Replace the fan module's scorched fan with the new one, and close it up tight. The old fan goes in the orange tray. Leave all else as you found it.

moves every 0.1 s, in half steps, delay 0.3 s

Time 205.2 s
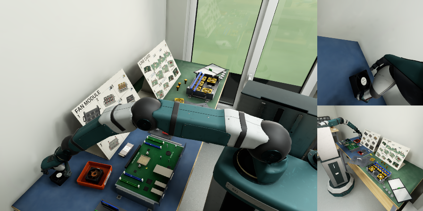C538 R388698386497599512400497506051t515502625i515592626m506544574e490597366

R499508502487516498500
R499518502494508499500
R500518500498504499500
R500510500
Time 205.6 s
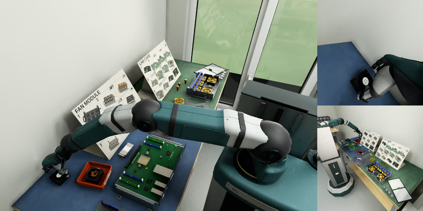C538 R388699386499600500403500523051t515502625i515592626m506544574e490600367

R500502500500500500500
hold
hold
Rt500503500i500498500
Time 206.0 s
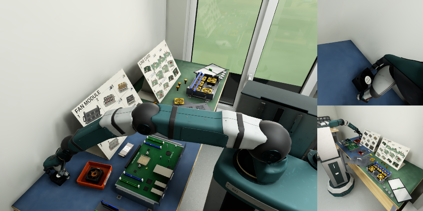C538 R388702386500600498403500524051t515502625i515592626m506544574e490603367

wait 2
Rt500503500i500498500
Ri500498500
Rt500503500i500498500
Rt500503500i500498500
Ri500498500
Rt500503500i500498500
Ri500497500
Rt500503500
Rt500497500i500498500
Ri500502500
Rt500502500i500498500
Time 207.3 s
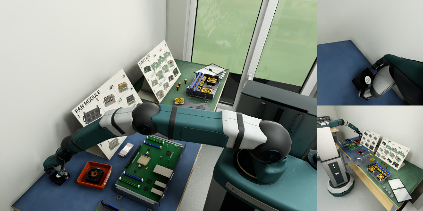C538 R388702386500600499403500524041t515508625i515585626m506544574e490602367

Rt501508500i501494500m500500497
Rt501511499i501490499
Rm500500497
Rt500510499i500490499m500500497
R500500500497502501500t500511499i500489499m500500497
R502500501495508502500m500500497
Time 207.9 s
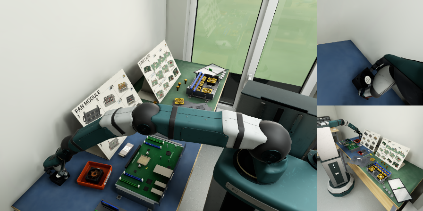C538 R388702386500600499403500524038t515511624i516583625m506544571e490603367

R501500503489516504500t501511499m500500497
R501500503487522505500
R503502504484524506500m500500497
R504502502483524507500
